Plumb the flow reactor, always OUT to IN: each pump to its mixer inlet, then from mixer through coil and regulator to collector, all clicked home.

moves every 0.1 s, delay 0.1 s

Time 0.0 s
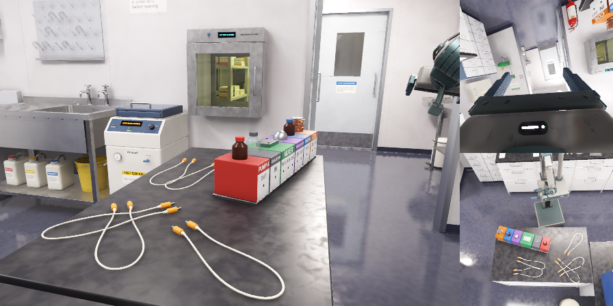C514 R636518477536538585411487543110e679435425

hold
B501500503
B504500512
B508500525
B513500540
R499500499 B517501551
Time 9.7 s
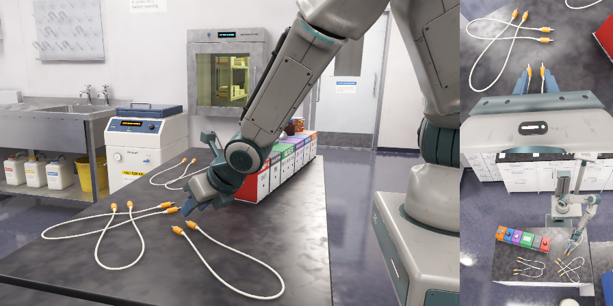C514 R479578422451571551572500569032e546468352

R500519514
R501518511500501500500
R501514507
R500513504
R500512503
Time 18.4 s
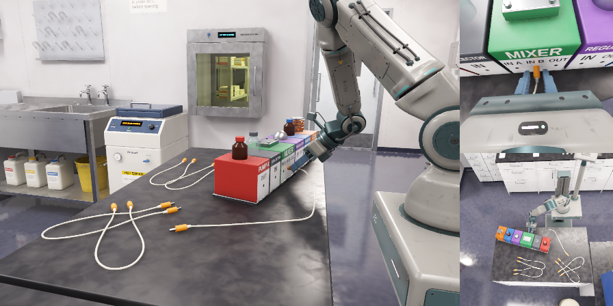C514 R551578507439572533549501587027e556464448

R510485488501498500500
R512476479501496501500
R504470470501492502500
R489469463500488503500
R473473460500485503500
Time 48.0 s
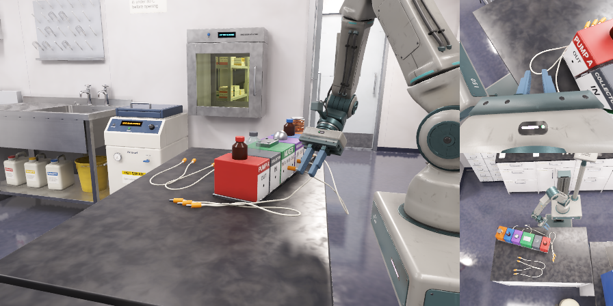C514 R547567453451572451428499570023e575448438

R487516471500484500500
R490519479500488500500
R494518488500493500500
R498513496
R500506499500499500500
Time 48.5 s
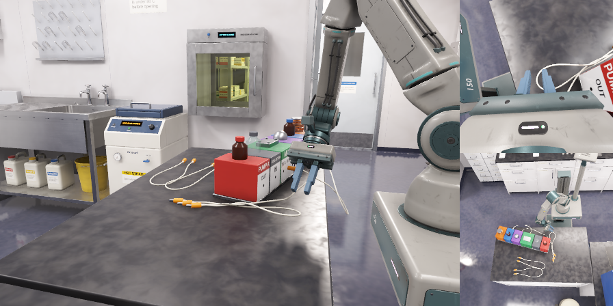C514 R542575442463572441415500553023e567452440

hold
hold
R500503500500498500500
R501507500500495500500
R501512500500491500500
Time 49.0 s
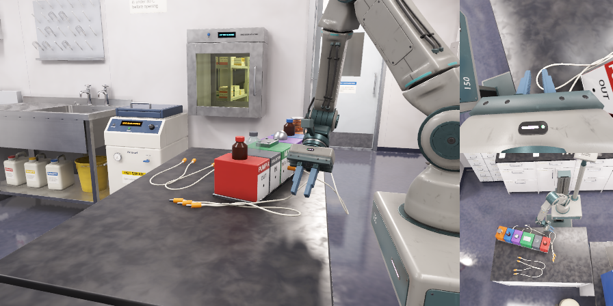C514 R542576442464572440414500551023e566454441

R501516500500488500500
R501519500500486500500
R501519500500486500500
R501517500500489500500
R500515499500493500500
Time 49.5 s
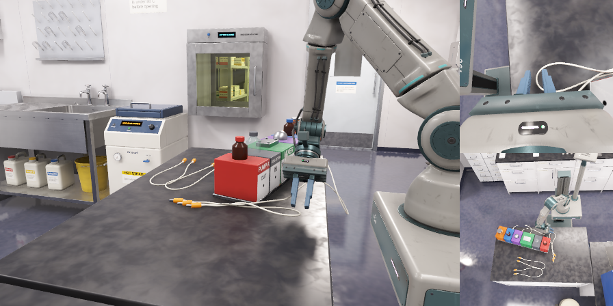C514 R543585442478572434405500532023e559461446

R501513499
R500511500501499500500
R500507501
hold
hold
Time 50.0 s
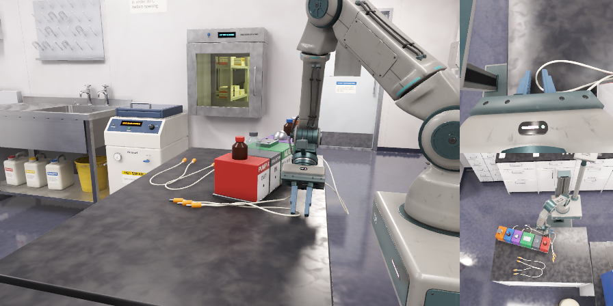C514 R543589442481572433404500527023e555465449

R500503501500500500477
hold
R498503501501500500500
hold
hold
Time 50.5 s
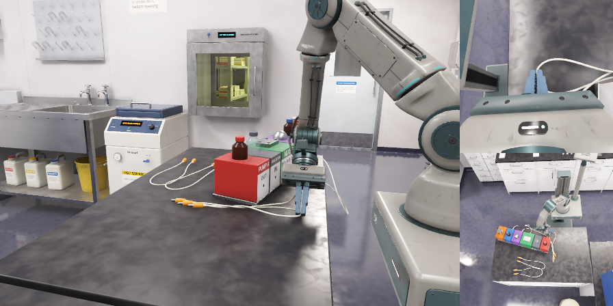C514 R543589442482571433404500527003e555466450

hold
R496499498
R494494495
R489489488
R487486484501501500500
R484488480500502500500
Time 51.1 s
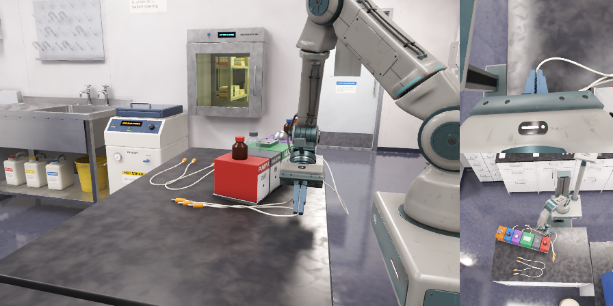C514 R541587440481572433404500527003e555463447

R482490479500502500500
R481491478500502500500
R480492476
R476492472501502499500
R472492468501502499500
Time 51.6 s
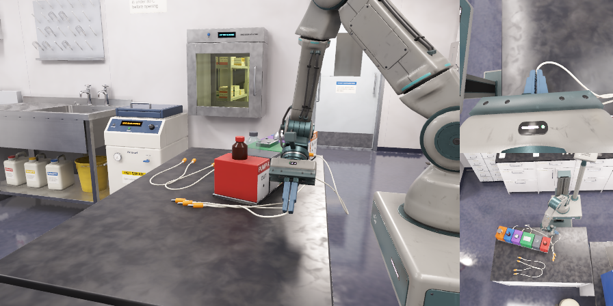C514 R532582429480573434405500530003e555458438

R470491465501502499500
R469492463501502499500
R469492463501502499500
R469492464500502499500
R468490465500502499500
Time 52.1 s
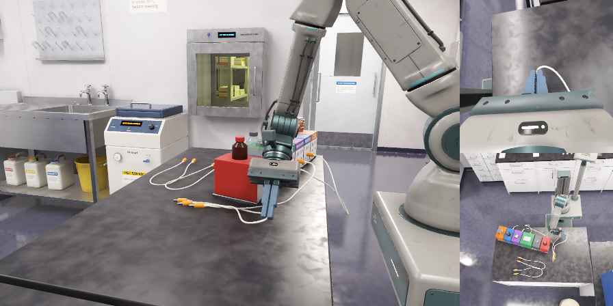C514 R518578412479575437406502533003e553453425

R467488467500502499500
R466486468
R467484470499501500500
R467483473499502500500
R468482475499502500500
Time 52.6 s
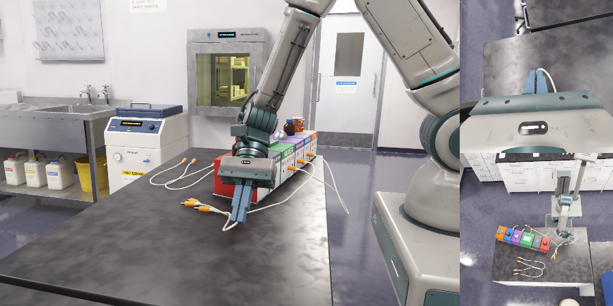C514 R501572396479575437406504535003e552451415

R468480477498502500500
R468479480498502500500
R468478482498503501500
R467477483498503501500
R467475484498503501500
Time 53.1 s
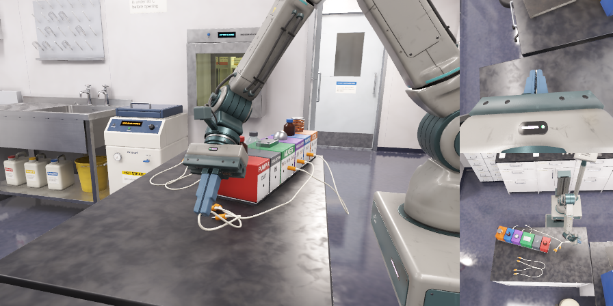C514 R485562385477574436408505539003e551450408

R467475485498503501500
R468474487498504502500
R469472488497504502500
R470470491497504502500
R471469493498504502500
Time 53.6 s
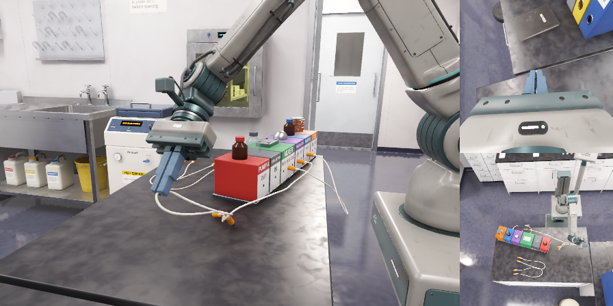C514 R469550378472571435410504544003e550450404

R472467497498505503500
R473466499498505503500
R475464503498505503500
R476464505498504502500
R479463508498504502500
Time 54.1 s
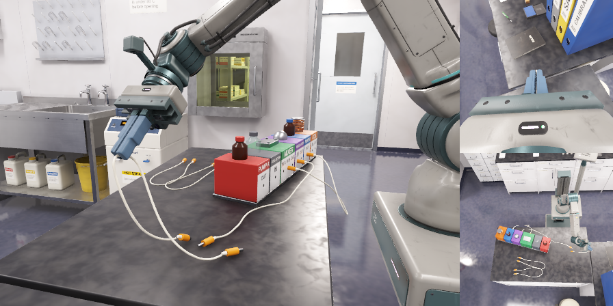C514 R455533376464568436414502551003e551450402

R481463511497504503500
R482462513498504503500
R483462514498504503500
R483462514498504502500
R484462514498504502500
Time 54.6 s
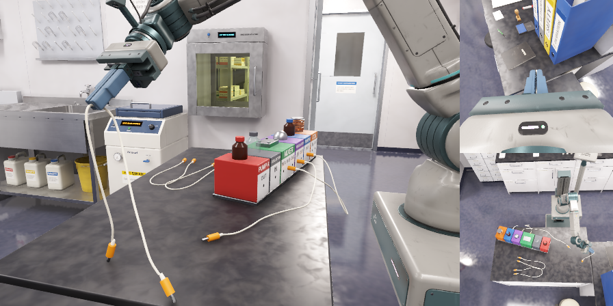C514 R445514382457564436417501556003e552450403

R484462515498503502500
R484463514498502502500
R486466513498502502500
R488470511
R491477508499501502500
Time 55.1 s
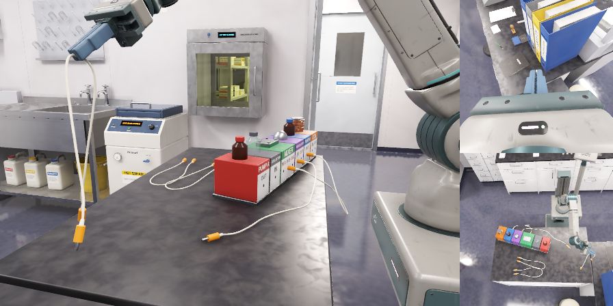C514 R437496389452560436420500560003e550451405

R493485505
R497493503
R499497501
hold
hold
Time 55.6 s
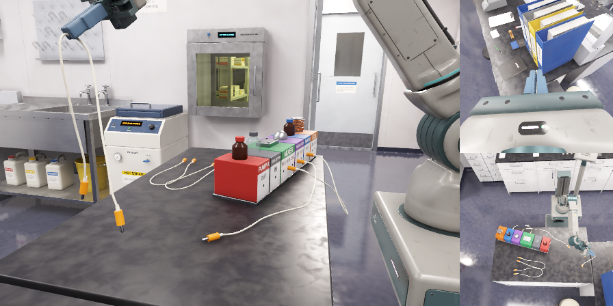C514 R434489391450559436421499561003e548452406

hold
hold
hold
hold
hold
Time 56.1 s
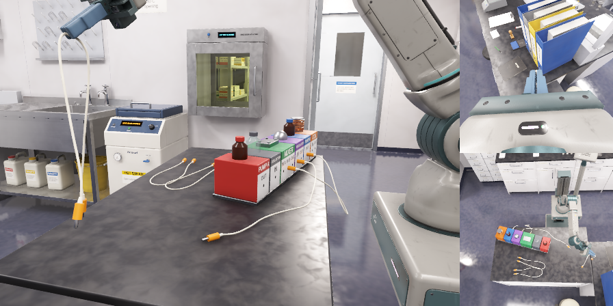C514 R434489391450559436421499561003e548452406

hold
hold
hold
hold
hold
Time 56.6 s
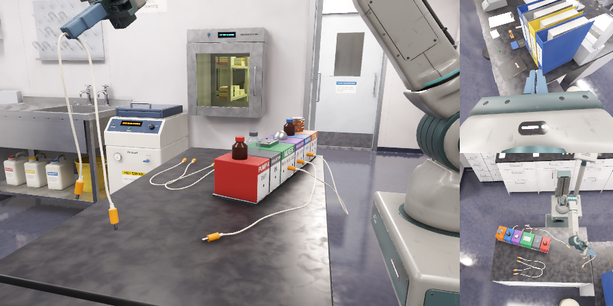C514 R434489391450559436421499561003e548452406

hold
hold
hold
hold
hold
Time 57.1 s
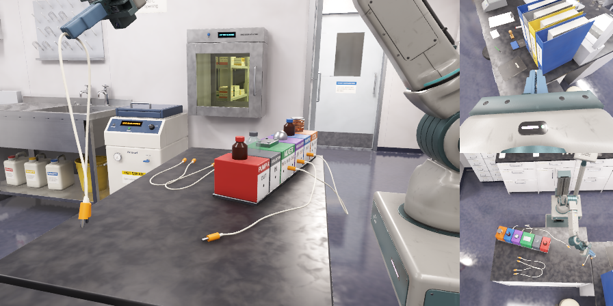C514 R434489391450559436421499561003e548452406

hold
hold
hold
hold
hold
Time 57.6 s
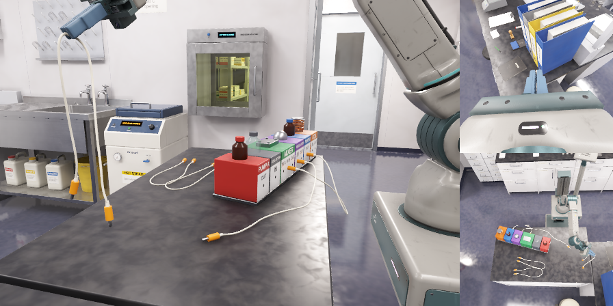C514 R434489391450559436421499561003e548452406

hold
hold
hold
hold
hold
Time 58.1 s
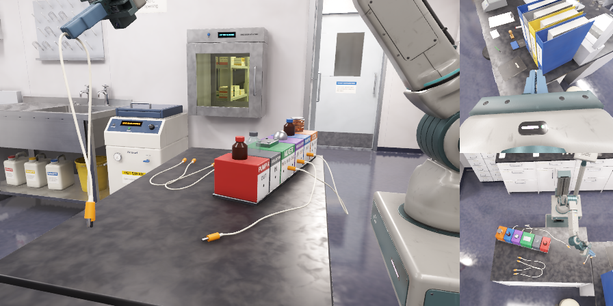C514 R434489391450559436421499561003e548452406

hold
hold
hold
hold
hold
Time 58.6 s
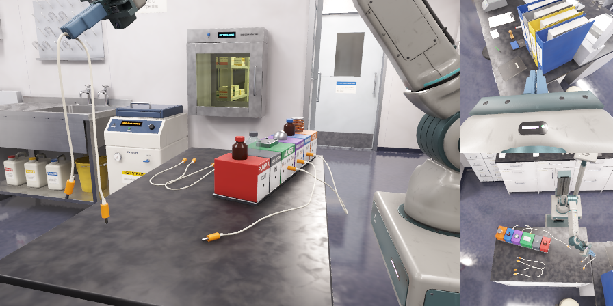C514 R434489391450559436421499561003e548452406

hold
hold
hold
hold
hold
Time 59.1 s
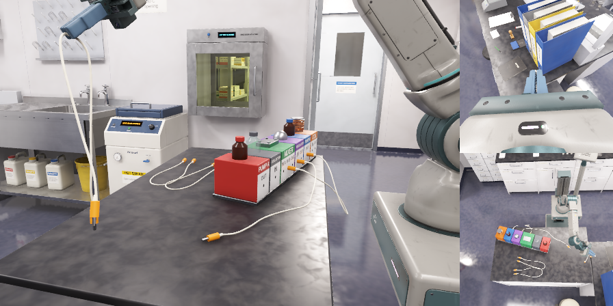C514 R434489391450559436421499561003e548452406

hold
hold
hold
hold
hold
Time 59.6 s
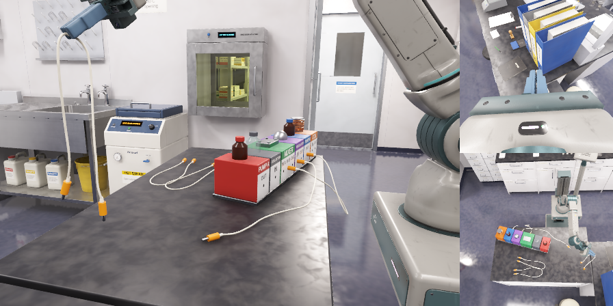C514 R434489391450559436421499561003e548452406

hold
hold
hold
hold
hold
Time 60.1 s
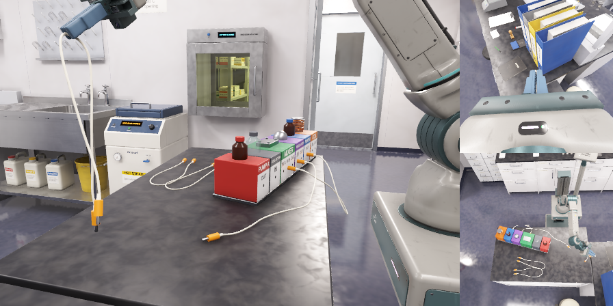C514 R434489391450559436421499561003e548452406

hold
hold
hold
hold
hold
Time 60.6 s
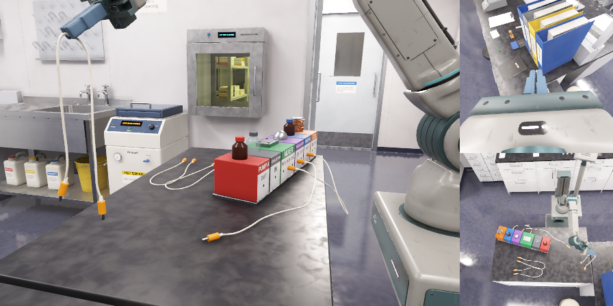C514 R434489391450559436421499561003e548452406

hold
hold
hold
hold
hold
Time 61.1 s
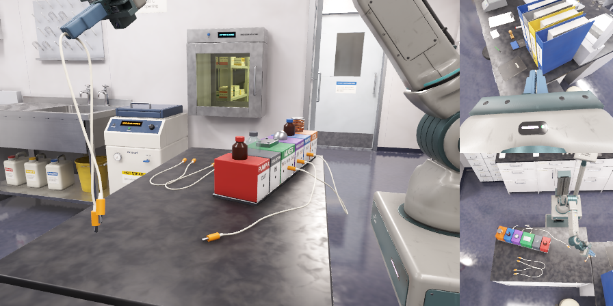C514 R434489391450559436421499561003e548452406

hold
hold
hold
hold
hold
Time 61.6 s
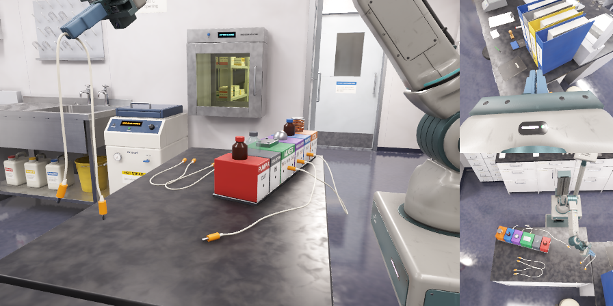C514 R434489391450559436421499561003e548452406

hold
hold
hold
R500505502
R500510504500499499500
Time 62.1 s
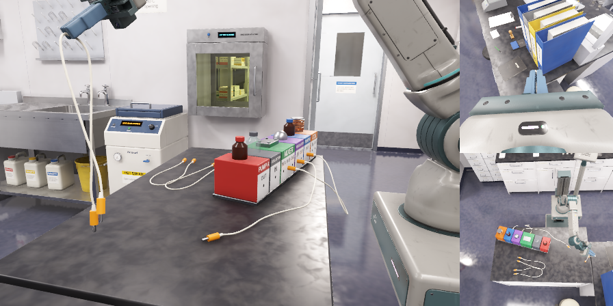C514 R434489391450559436421499561003e548452406

R499519507501499499500
R499525509502498499500
R501531510502498498500
R503533510502498498500
R506534508502498498500
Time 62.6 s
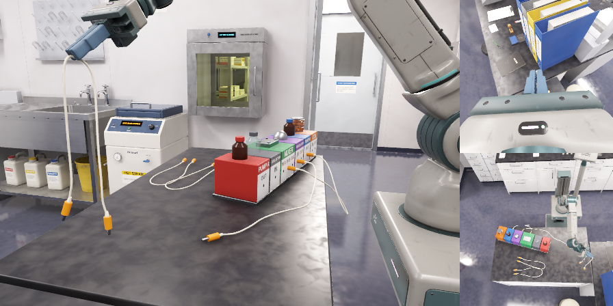C514 R434499394453561436419500559003e545454407

R510533505502497499500e500500506
R516531501502497499500
R520529499503497498500
R525527494503497498500
R530526491502497498500
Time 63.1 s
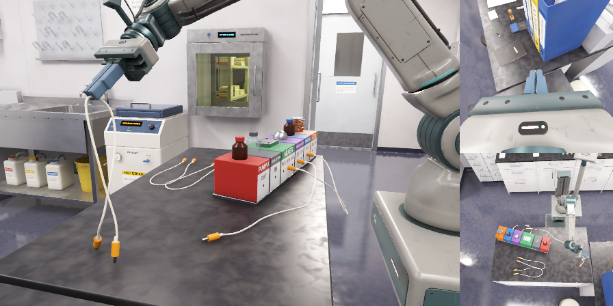C514 R440515396457564436417500555003e546454409

R534524488502497499500
R537521486502497499500
R537520484502497498500
R536521484501497498500
R535523485501497499500
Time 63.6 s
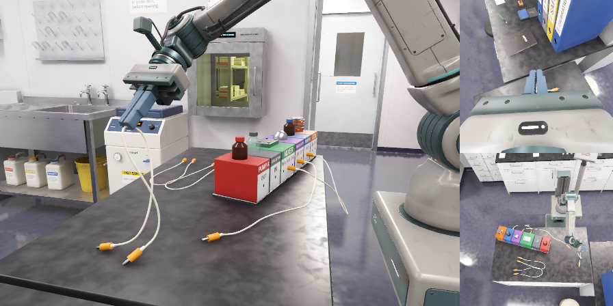C514 R457527390462567437414500551003e554448406

R535524485501497499500
R534525485502497499500
R532527486502497498500
R531530487502497498500
R529531488502497499500
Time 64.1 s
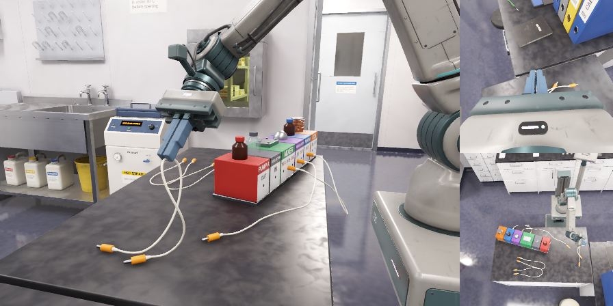C514 R474539382466570436412500547003e561444404

R528533488502497499500
R526534489502497499500
R525535489502497499500
R523535490502498499500
R520532492502499499500
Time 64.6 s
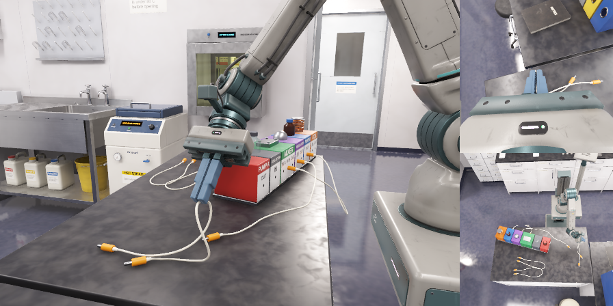C514 R487556377471572437409500542003e559445404

R517528494502499499500
R514526494502499499500
R513525494502499499500
R511525495502499499500
R511526496
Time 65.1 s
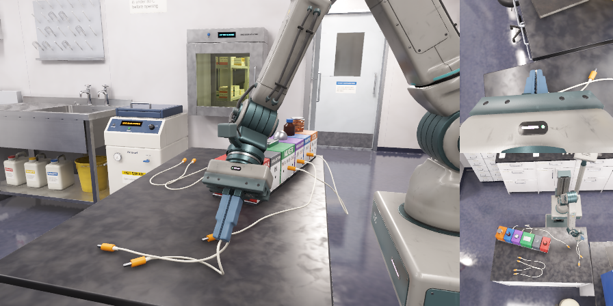C514 R496570373473574439409500541003e553449404

R510526496502500500500
R509525497
R506520497501500499500
R504515499501500499500
R502508499
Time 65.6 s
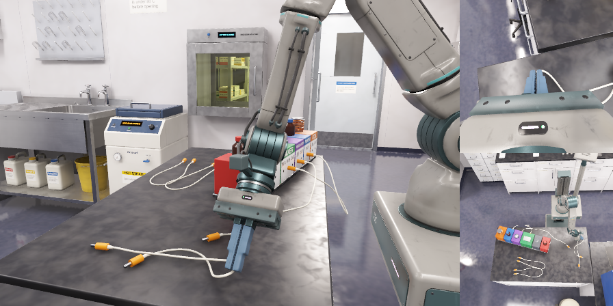C514 R501582371474576441408500540003e544455405

hold
hold
hold
R500500500500500500520
hold
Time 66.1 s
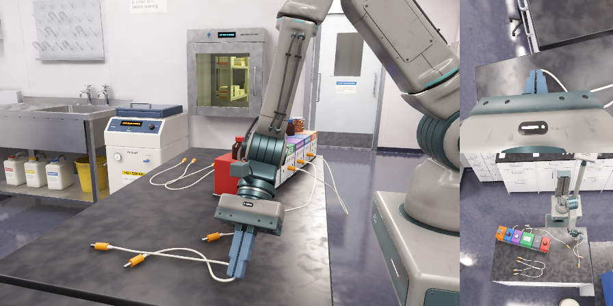C514 R501584371474577441408500540003e543456405

hold
hold
R500499500
R500493501
R500484502
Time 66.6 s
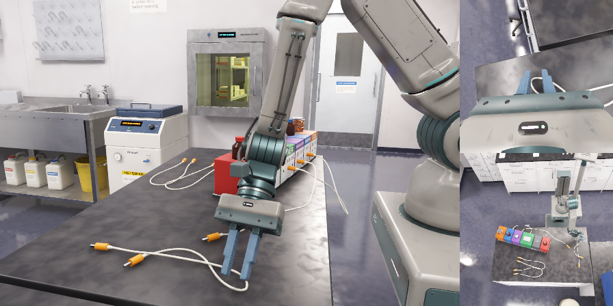C514 R501584371474577441408500540023e543456405

R499471507499503501500
R498463515498506501500
R495464531498512502500
R493471545497517503510
R492481554497519503500
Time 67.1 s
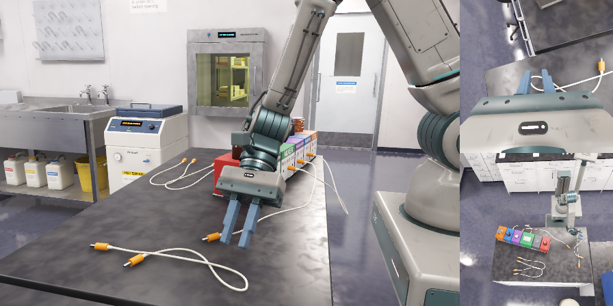C514 R500571377468575443412499548023e556447406

R492490557498520501500
R490498558499520500500
R491505557499520500500
R493514550499518500500
R495521540500515500500
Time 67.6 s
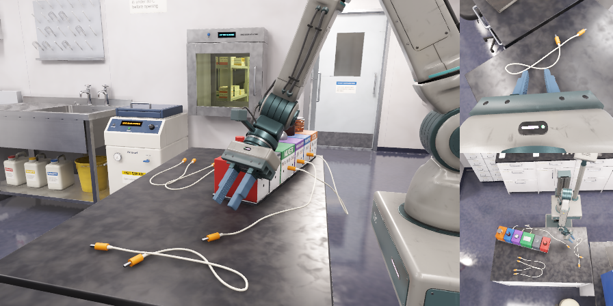C514 R496566405449573454433500574033e561445413

R496523523500509500500
R498520510
R500512502500501500500
hold
hold
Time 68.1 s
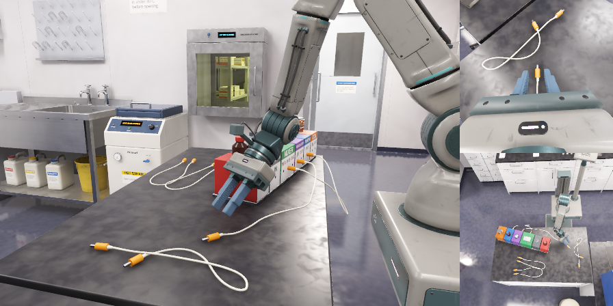C514 R494576416442572462445500583033e553451419

hold
hold
R498507499500501500500
R495514498500502500500
R493521496500503500500
R493523496500503500500
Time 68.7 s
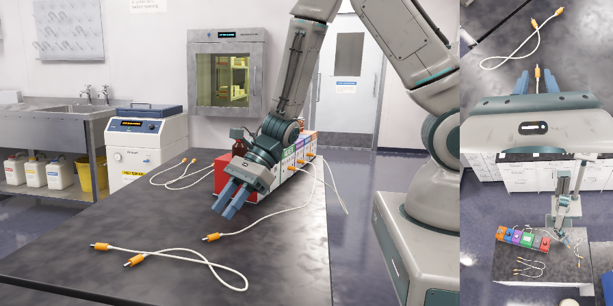C514 R494578415442572463446500584033e551453420

R495522496
R496518498500502500500
R498515499
R499512499
R499508499
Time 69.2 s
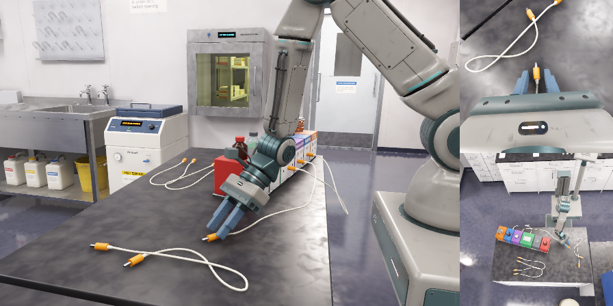C514 R491588414441572465449500586033e542460421

hold
hold
hold
R499501500501500500468
hold
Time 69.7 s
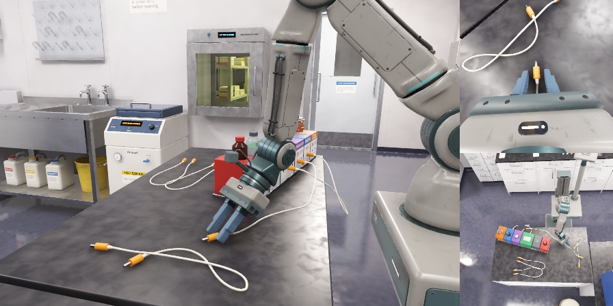C514 R491589414440572465449500586033e540462422

hold
hold
R500500500
R501495501
R504487503
R512477509500499499500
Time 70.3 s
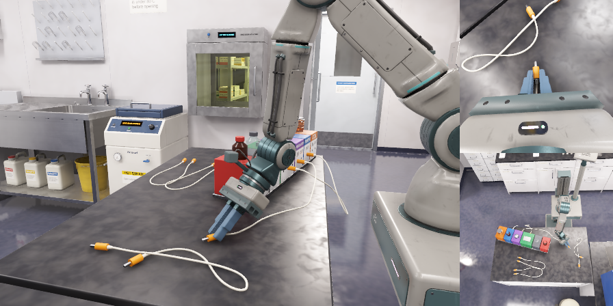C514 R491589414440572465449499586012e541461421

R521471516
R530469525500499498500
R536471530501500498500
R539475533501500498500
R540479535501501498500
